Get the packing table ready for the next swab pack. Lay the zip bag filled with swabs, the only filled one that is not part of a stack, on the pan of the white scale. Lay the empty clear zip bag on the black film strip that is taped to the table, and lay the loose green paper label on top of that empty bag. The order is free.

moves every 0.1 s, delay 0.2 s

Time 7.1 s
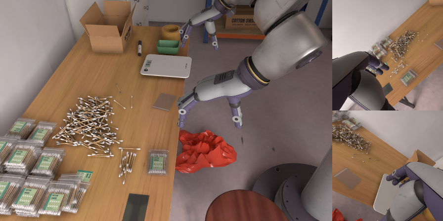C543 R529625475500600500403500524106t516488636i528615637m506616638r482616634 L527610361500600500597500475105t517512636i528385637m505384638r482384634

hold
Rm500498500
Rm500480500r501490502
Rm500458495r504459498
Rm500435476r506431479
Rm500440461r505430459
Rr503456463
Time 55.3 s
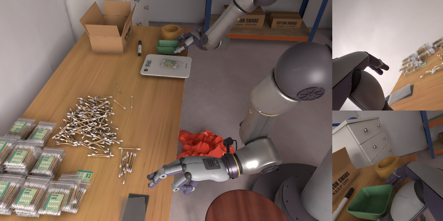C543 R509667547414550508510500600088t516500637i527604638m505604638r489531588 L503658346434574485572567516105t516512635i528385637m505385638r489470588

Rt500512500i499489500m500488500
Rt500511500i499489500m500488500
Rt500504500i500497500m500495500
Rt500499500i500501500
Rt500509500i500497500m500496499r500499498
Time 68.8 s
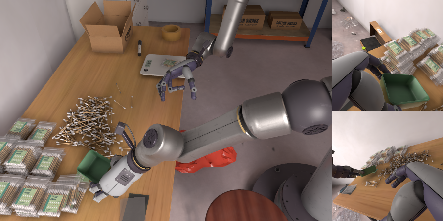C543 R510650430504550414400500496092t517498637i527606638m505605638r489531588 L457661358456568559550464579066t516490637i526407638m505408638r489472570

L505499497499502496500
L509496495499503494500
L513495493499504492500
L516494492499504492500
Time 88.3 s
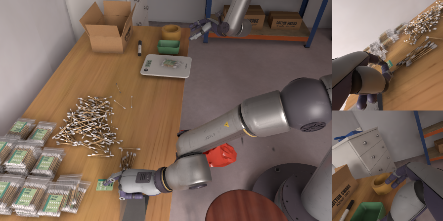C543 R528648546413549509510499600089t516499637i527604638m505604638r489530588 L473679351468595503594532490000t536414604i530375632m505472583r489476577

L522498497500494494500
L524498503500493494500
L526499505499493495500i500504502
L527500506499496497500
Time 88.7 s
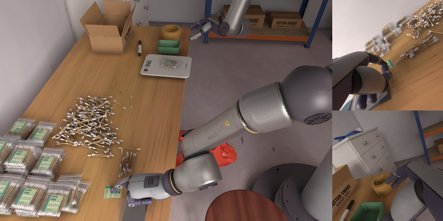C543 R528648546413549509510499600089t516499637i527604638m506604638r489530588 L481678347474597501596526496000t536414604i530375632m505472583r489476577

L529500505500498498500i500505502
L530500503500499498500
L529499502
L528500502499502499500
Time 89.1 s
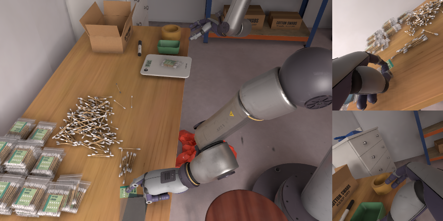C543 R528648546413549509510499600089t516499637i527604638m505604638r489530588 L493677349478597500597522503000t536414604i529375633m506472583r489476577

L527500500499506499500
L527499497500510499500
L525499495500511499500i500501500
L521499495500510500500i500499500
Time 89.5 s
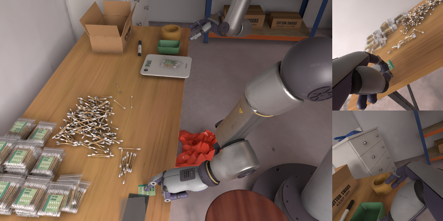C543 R528648546413549509510499600089t516499637i527604638m506604638r489530588 L505676349478598499598522499000t536414604i529378633m505472583r489476577

L514500497500508500500i500497499
L506500498
L501500500
hold
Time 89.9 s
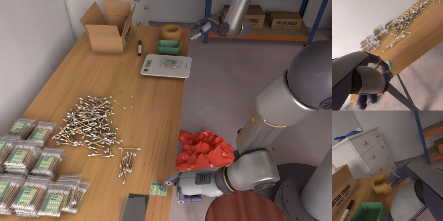C543 R528648546413549509510499600089t516499637i527604638m505604638r489530588 L514676348479598503597521485000t536414604i529377633m505472583r489476577

hold
L499498500
L497496500
L492496500
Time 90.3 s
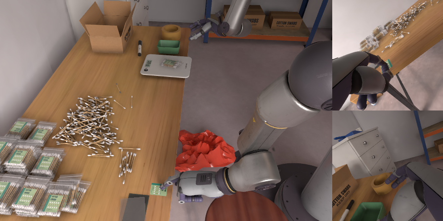C543 R528648546413549509510499600089t516499637i527604638m505604638r489530588 L514676348479598503596521484000t536414604i529376633m505472583r489476577

L488498499
L490501499
L494503499
L498505500
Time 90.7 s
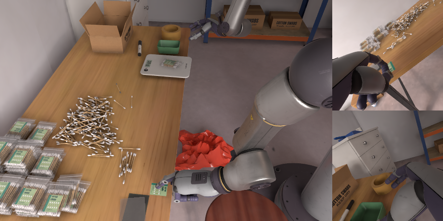C543 R528648546413549509510499600089t516499637i527604638m506604638r489530588 L511674348479598503596521484000t536414604i529376633m506472583r489476577

L499505500
L500504500
hold
hold
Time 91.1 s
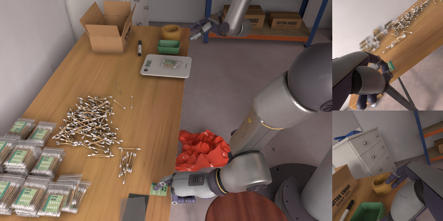C543 R528648546413549509510499600089t516499637i527604638m505604638r489530588 L510676348479598503596521484000t536414604i529376633m506472583r489476577

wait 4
L500501500
hold
hold
L505501499
L510501499
L511500499
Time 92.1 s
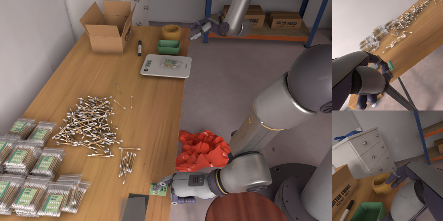C543 R528648546413549509510499600089t516499637i527604638m506604638r489530588 L510677348479598503596521484000t536414604i529375633m506472583r489476577

L511500499i500502501
L511500498
L510501498i500502501
L506501499
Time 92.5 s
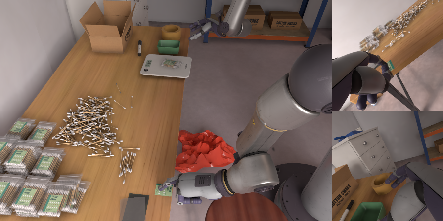C543 R528648546413549509510499600089t516499637i527604638m506604638r489530588 L514677347479598503596521484000t536414604i529375632m505472583r489476577

Li500502501
Li500503501
hold
hold
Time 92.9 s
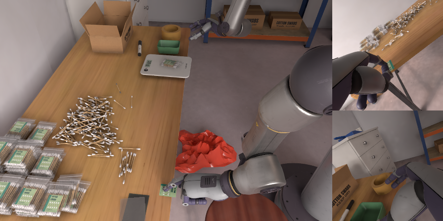C543 R528648546413549509510499600089t516499637i527604638m506604638r489530588 L517677347479598503596521484000t536414604i529375632m505472583r489476577

L501501500
L502500500i500503501
L502498500
L501496500
L500493500
L499490500i500498500
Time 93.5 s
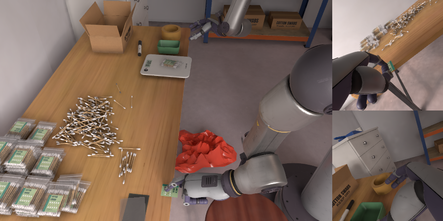C543 R528648546413549509510499600089t516499637i527604638m506604638r489530588 L518676347479598503596521484000t536414604i529378633m505472583r489476577

L499486500
L500484500i500498499
L501490500
hold
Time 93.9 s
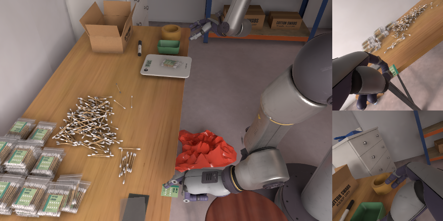C543 R528648546413549509510499600089t516499637i527604638m506604638r489530588 L518671347479598503596521484000t536414604i529376633m505472583r489476577

L500500500
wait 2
Lt499507508i500501501m500500501
Lt496530526i499505503m500498505r500499502
Lt490560534i499508504m500496508r500497506
Lt485585525i499508504m500493512r500495509
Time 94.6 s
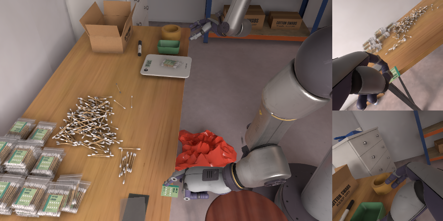C543 R528648546413549509510499600089t516499637i527604638m506604638r489530588 L518669347479598503596521484000t536415605i529376633m505472583r489476577

Lt486562511m500495509r500495509
Lt489544498i500503501m500495507r500496506
Lt494520496m500497504
hold
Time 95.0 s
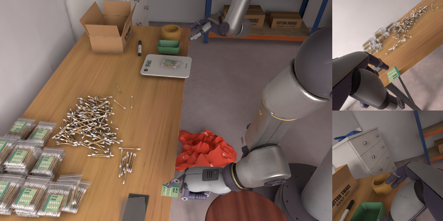C543 R528648546413549509510499600089t516499637i527604638m505604638r489530588 L518669347479598503596521484050t523492640i528384637m505466595r489471585

hold
L503495504502501507500t499497501i499506501
L505490507504503514500t499491501i499511501
L505493507505502518500t500485501i499514501
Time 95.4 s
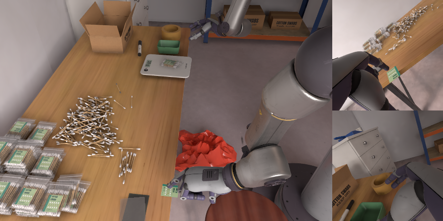C543 R528648546413549509510499600089t516499637i527604638m506604638r489530588 L518669347479598503596521484070t517512636i528386637m506464599r489469588

L502500505505500519500t500488500i499512500
L500508503506498518500t500491500i499511500
L499513501506497518500t500490500i499511500
L499513500506496517500t500488500i499511500
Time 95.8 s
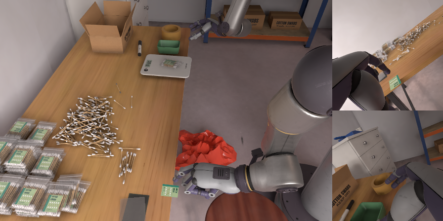C543 R528648546413549509510499600089t516499637i527604638m505604638r489530588 L518666350457590509588544484050t517498637i527400638m505464599r489469588

L499513500506496517500t500490500i499511500
L499512500505496518500t500491500i499512500
L499510501503496517500t500491500i500507500
L500508501499497517500t500491500i500506500
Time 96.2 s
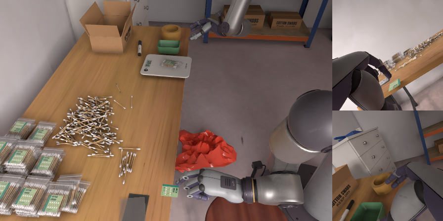C543 R528648546413549509510499600089t516499637i527604638m505604638r489530588 L517671350435575513575566493032t517486637i526413638m506463599r489469588

L501506501496498516500t500501499i500504499
L501504500496499509500t500493498i499513497m500501497r500501497
L500501500498500503500t500497500i500501500m500501500r500500501
Lt500492499i499505499m500501499r500500499
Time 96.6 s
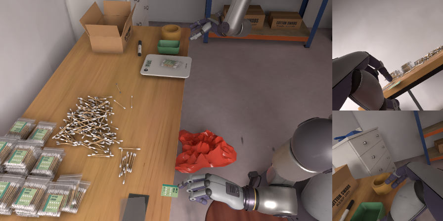C543 R528648546413549509510499600089t516499637i527604638m506604638r489530588 L516674350418556509556583495018t517478637i525422638m505463599r489469588

L500500500t500501501i501494502m500499501r500500502
L499500500t499500501i500497501m500499501
L493500501r500500501
L486500502
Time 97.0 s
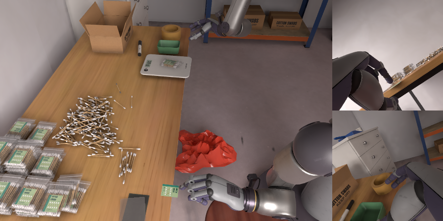C543 R528648546413549509510499600089t516499637i527604638m505604638r489530588 L516674350416554508554584494011t517473636i524427637m506464598r489469587

L482500503
L483500503
L485500502
L488500501t501494500i500504500
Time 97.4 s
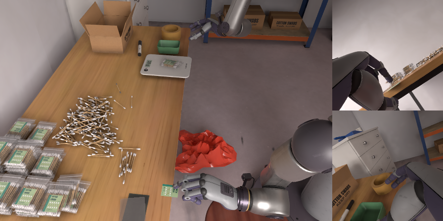C543 R528648546413549509510499600089t516499637i527604638m506604638r489530588 L511674351416554508554584494014t516474637i525424638m506463599r489470588

L494499501t500492500i499506500
L500498500i499506500
L503498500t500493500i500506500
L503498499t500494500i499506500
